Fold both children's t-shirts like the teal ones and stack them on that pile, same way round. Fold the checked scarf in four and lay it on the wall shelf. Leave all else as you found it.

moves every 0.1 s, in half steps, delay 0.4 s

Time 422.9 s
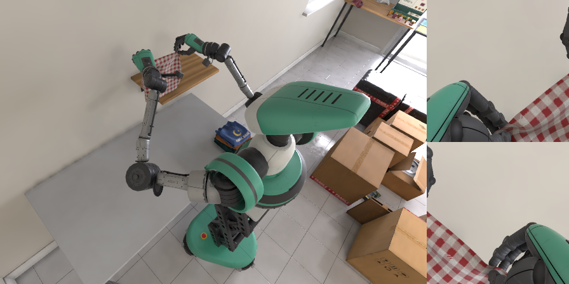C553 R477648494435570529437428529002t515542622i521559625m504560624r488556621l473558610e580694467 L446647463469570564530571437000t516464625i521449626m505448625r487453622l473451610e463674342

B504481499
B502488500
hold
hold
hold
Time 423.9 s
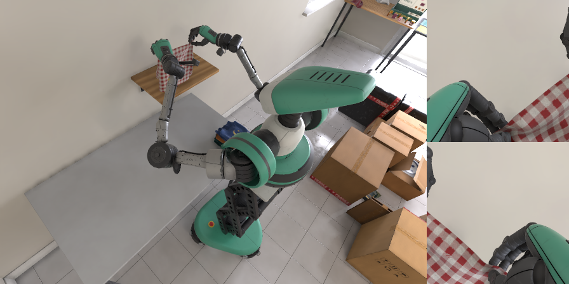C553 R490647513435570530437428530002t515542622i521559625m504560624r488556621l473558610e593694486 L459647482470570565530571437000t516464625i521449626m505448625r487453622l473451610e475674362

hold
hold
hold
hold
hold
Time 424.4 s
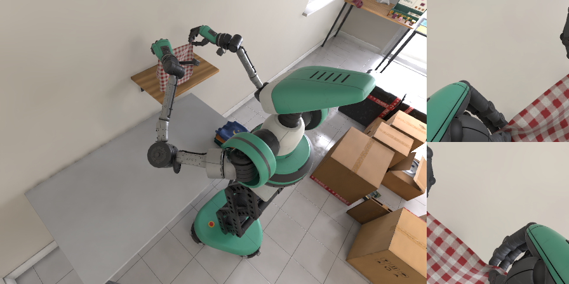C553 R490648514435570530437428530002t515542622i521559624m504560624r488556621l473558610e593694486 L459648483470570565530571437000t516464625i521449626m505448625r487453622l473451610e475674362

hold
hold
hold
hold
hold
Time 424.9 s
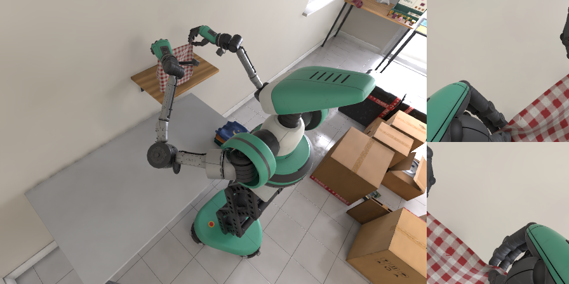C553 R490648514435570530437429530002t515542622i521559625m504560624r488556621l473558610e593694486 L459648483470570565530571437000t516464625i521449626m505448625r487453622l473451610e475674362

hold
hold
hold
hold
hold
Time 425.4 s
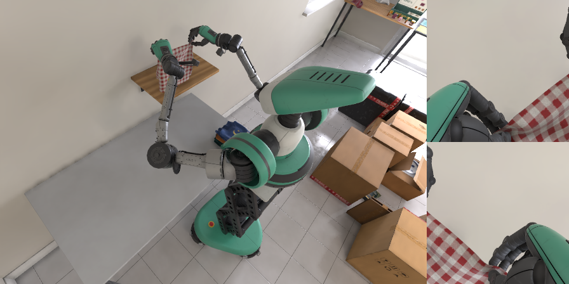C553 R490648513435570530437429530002t515542622i521559624m504560624r488556621l473558610e593694486 L459647482470570565530571437000t516464625i521449626m505448625r487453622l473451610e475674362

hold
R495500510501500501500 L497500508501498501500
R488500522501500504500 L491500520503498503500
R479500536503500506500 L484500532504496502500
R473500545503500506500 L478500540506494503500
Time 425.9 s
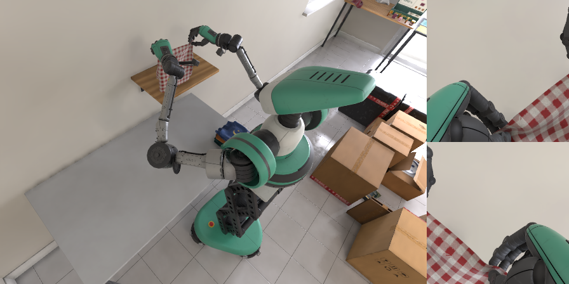C553 R490648513435570530437429530002t515542622i521559624m504560624r488556621l473558610e593694486 L459647482470570565530571437000t516464625i521449626m505448625r487453622l473451610e475674362

R470500547504500507500 L475502543507494504500
R470500547504502507500 L475500543508494503500
R472500546504502507500 L473500542508494503500
R471498544504500507500 L473500542507492504500
R469500546504500507500 L472500540507492504500
